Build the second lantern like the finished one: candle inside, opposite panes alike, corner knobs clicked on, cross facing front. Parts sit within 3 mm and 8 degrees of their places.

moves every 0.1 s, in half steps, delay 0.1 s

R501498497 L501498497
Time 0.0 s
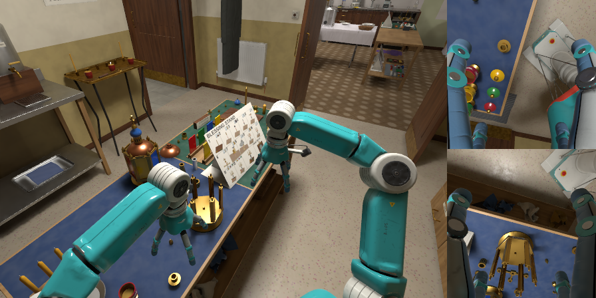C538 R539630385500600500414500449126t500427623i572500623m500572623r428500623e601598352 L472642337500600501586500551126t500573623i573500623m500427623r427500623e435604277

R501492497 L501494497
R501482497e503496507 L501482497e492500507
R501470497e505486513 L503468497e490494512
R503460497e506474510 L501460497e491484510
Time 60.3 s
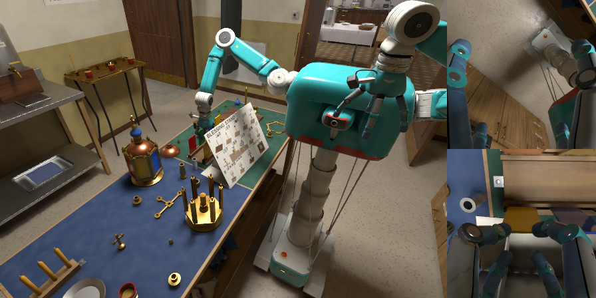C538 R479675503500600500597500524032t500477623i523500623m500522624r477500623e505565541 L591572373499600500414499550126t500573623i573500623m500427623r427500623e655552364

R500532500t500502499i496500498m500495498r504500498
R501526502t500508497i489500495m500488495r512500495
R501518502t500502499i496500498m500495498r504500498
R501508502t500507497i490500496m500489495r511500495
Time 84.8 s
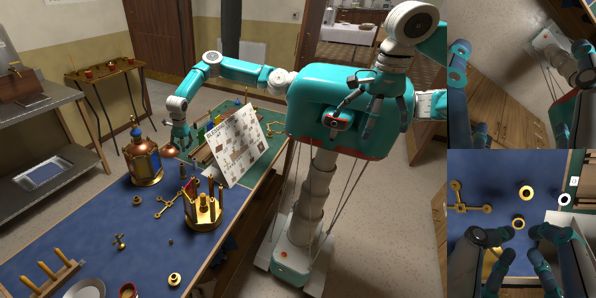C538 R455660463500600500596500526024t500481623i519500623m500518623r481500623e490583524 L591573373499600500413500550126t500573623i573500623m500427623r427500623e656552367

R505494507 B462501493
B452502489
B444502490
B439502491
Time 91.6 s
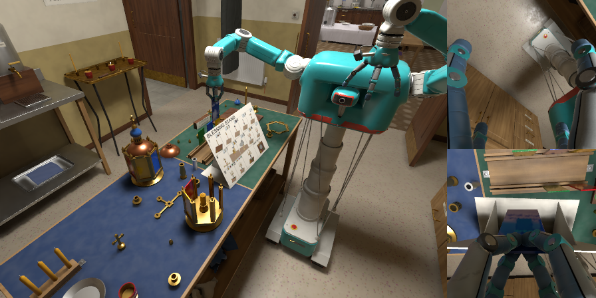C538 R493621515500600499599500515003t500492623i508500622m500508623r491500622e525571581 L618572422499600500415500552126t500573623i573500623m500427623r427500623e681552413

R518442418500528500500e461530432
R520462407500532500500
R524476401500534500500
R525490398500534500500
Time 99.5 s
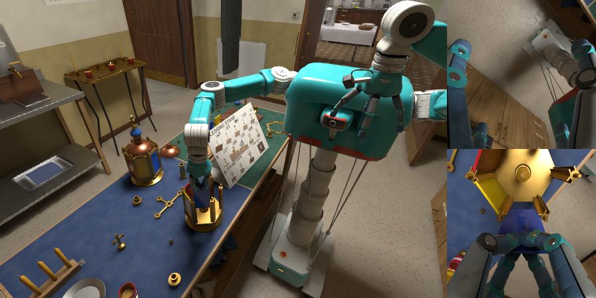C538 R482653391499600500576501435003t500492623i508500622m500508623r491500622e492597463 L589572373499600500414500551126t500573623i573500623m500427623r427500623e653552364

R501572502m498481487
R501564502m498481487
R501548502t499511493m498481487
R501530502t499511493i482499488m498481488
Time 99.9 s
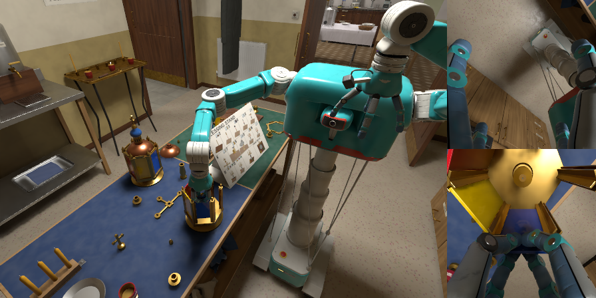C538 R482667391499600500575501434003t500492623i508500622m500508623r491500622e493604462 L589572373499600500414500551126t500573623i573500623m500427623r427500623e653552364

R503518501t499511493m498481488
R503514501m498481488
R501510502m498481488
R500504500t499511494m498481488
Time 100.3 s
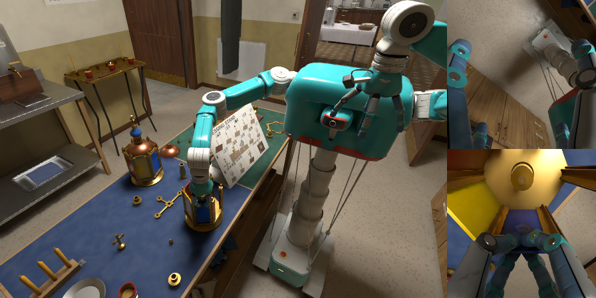C538 R482671391499600500576501435003t500492622i508500622m500508623r491500622e493606462 L589572373499600500414500551126t500573623i573500623m500427623r427500623e653552364

Rt499511494m498481488
Rt499511494m498481488
Rm498481488r518499489
Rt500508496i488500493m498487493r512500493
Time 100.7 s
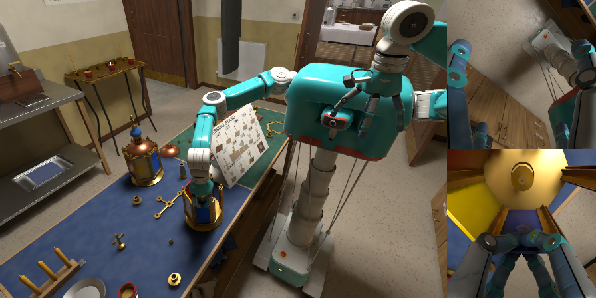C538 R482671391499600500576501435003t500492623i508500622m500508623r492500622e494606462 L589572373499600500414500551126t500573623i573500623m500427623r427500623e653552364

Rt500502499i497500499m500497499r503500499
R500498500t500499500i501500500m500501500r499500500
Rt500498500i502500500m500502500r498500500
Rt500497499i503500499m500503499r497500499
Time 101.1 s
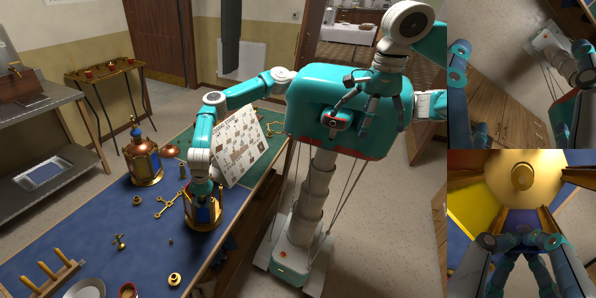C538 R482671391499600500576501435007t500490623i510500623m500510623r490500623e494606462 L589572373499600500414500551126t500573623i573500623m500427623r427500623e653553364

Rt500495500i505500500m500506500r495500500
R503494501t500492500i508500500m500509500r491500500
R503480501t500492500i509500500m500507500r493500500
R501462502t500496500i505500500m500504500r496500500
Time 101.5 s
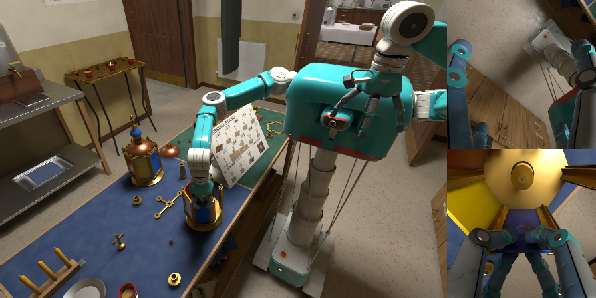C538 R482670390499600500576501435022t500482623i517500623m500517623r483500622e493606462 L589572373499600500414500551126t500573623i573500623m500427623r427500623e653553364

R500440504
R497432514500496500500i500500501r499500501
R482444548500482500500
R469464581502470499500
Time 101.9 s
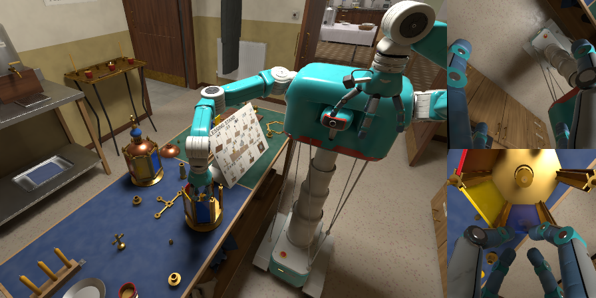C538 R481659393499600500578501437024t500481623i520500623m500518623r481500623e492601464 L589572373499600500414499551126t500573623i573500623m500427623r427500623e653552364

R460478597502464499500i499500500
R459486599500462500500
R461490599500462500500
R463492598501464497500
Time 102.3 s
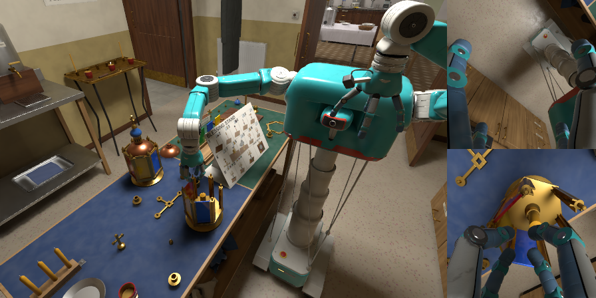C538 R471655415499600500593501463024t500481623i519500623m500518623r481500623e485595487 L589572373499600500414499551126t500573623i573500623m500427623r427500623e653552364

R459494599501464497500
R459494599502462499500
R459494599502462499500
R460494597500462500500
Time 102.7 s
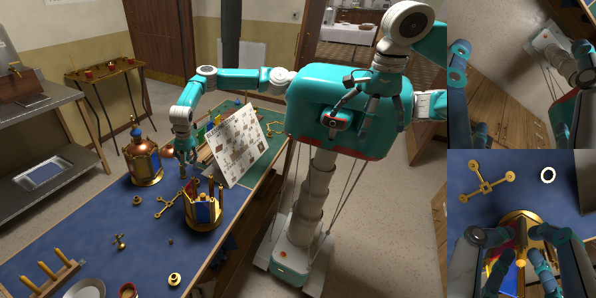C538 R461654437500600500600500490024t500481623i519500623m500518623r481500623e484591505 L589572373499600500414500551126t500573623i573500623m500427623r427500623e653552364

R461496599500462500500
R461500599502464499500
R462508592502466499500
R468514579500468500500
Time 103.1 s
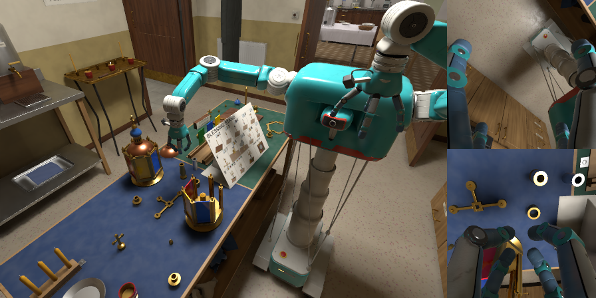C538 R453655455500600500599500514024t500481623i519500623m500518623r481500623e487586516 L589572373499600500414500551126t500573623i573500623m500427623r427500623e653552364

R478520555500478500500
R489520532500488500500
R496512512
R499502503
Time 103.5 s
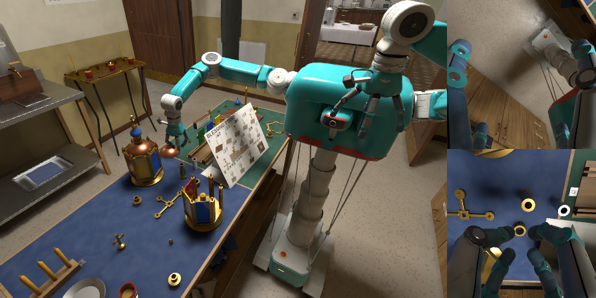C538 R449659465500600500596500528024t500481623i519500623m500518623r481500623e489584523 L589572373499600500414500551126t500573623i573500623m500427623r427500623e653552364

hold
hold
B499500499
B492500499
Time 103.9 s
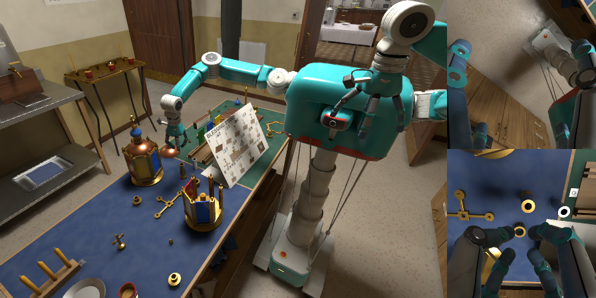C538 R449659465500600500596500528024t500481623i519500623m500518623r481500623e489585523 L589572373499600500414500551126t500573623i573500623m500427623r427500623e653552365

B481500498
R505494507500500500500 B470500500
B460499503
R503496503 B451498502
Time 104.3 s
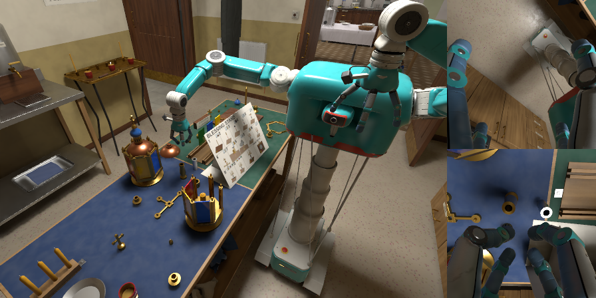C538 R454659476500600500596500526024t500481623i519500623m500518623r481500623e494585531 L593572382499600500415500553126t500573623i573500623m500427623r427500623e655552370

B444498500
B439498498
B435499496
B434499494
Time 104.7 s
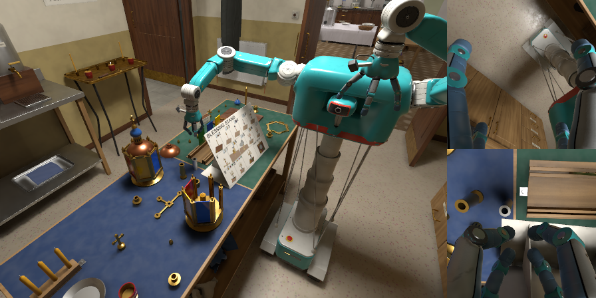C538 R469660501500600500596500526024t500481623i519500623m500518623r481500623e510585558 L607572406499600500415500553126t500573623i573500623m500427623r427500623e671552397

B437499493
B441499492
B447499492
B455499493
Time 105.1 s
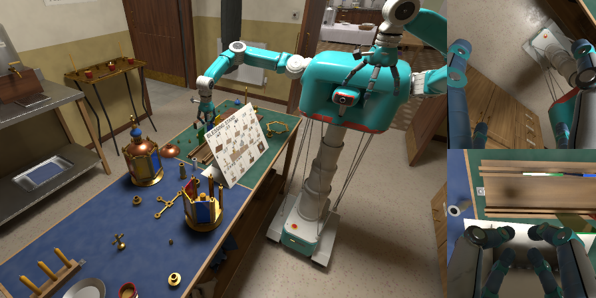C538 R483659524500600500597500525024t500481623i519500623m500518623r481500623e524585580 L620572428499600500416500554126t500573623i573500623m500427623r427500623e684552418

B465499493
B477499494
B489498495
hold
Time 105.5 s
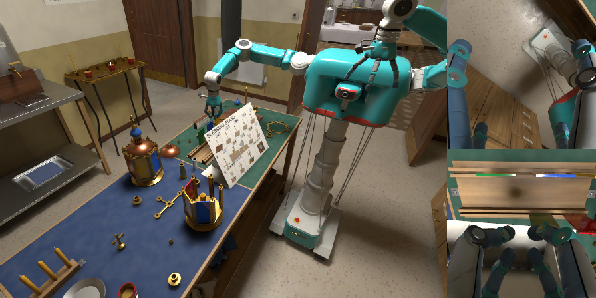C538 R489659536500600500597500524024t500481623i519500623m500518623r481500623e531585591 L626572439499600499416500554126t500573623i573500623m500427623r427500623e688552426

hold
hold
hold
hold
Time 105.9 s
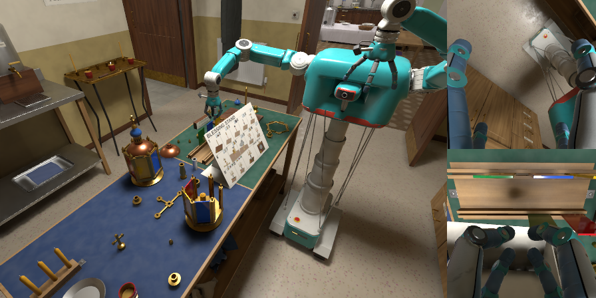C538 R489659536500600500597500524024t500481623i519500623m500518623r481500623e531585592 L625572438499600500416500555126t500573623i573500623m500427623r427500623e688553427

hold
hold
hold
hold
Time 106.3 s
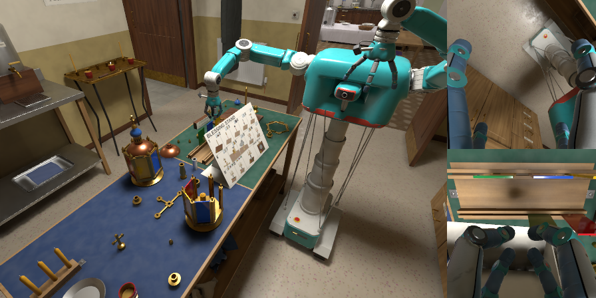C538 R489660536500600500597500524024t500481623i519500623m500518623r481500623e531585591 L624572437499600500416500555126t500573623i573500623m500427623r427500623e688552426

R496502517 B500500500
R488510530
R483518550
R478526564
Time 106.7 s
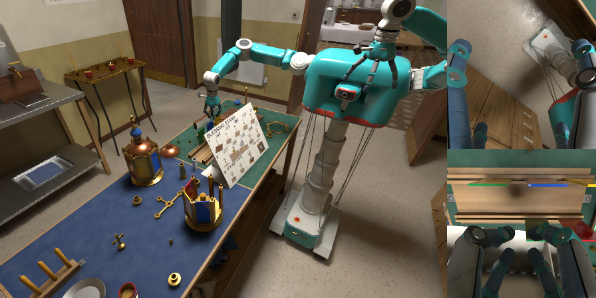C538 R486662542500600500597500524024t500481623i519500623m500518623r481500623e532584593 L624572438499600500416500555126t500573623i573500623m500427623r427500623e688552426

R475534569
R478540560
R487536539
R495528519500498500500
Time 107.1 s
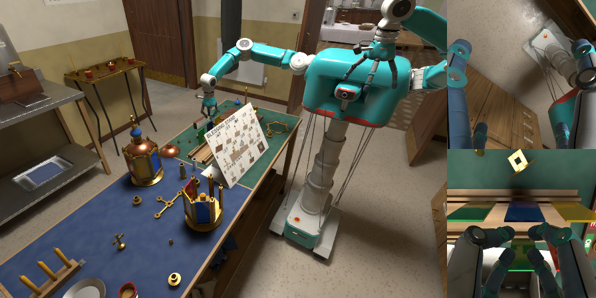C538 R481670554500600500597500524024t500481623i519500623m500518623r481500623e533586596 L624572438499600500416500555126t500573623i573500623m500427623r427500623e688552426

R498514507
hold
R501498502
hold
